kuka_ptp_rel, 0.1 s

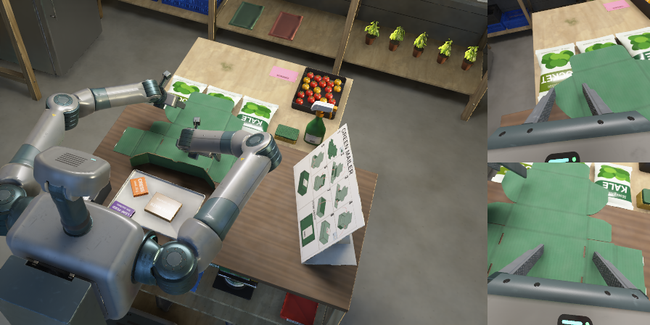R joints 95 16 -122 93 58 -55 93, 729 -50 19, 50 3 -86, 5 -100 0, 125. L joints 82 18 -101 55 63 -44 47, 925 152 43, 62 -8 -78, -10 -99 2, 68. Torso joints 719. Base. Camera -430 -503 1529, 61 15 -78, 32 -95 7

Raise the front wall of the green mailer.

R: PTP_REL {A1 -0.39, A2 -0.17, A3 0.01, A4 -0.43, A5 -0.17, A6 0.13, A7 -0.05}
R: GRIP(125.8)
L: PTP_REL {A1 -0.10, A2 -0.28, A3 0.11, A4 -0.47, A5 0.12, A6 0.04, A7 -0.27}
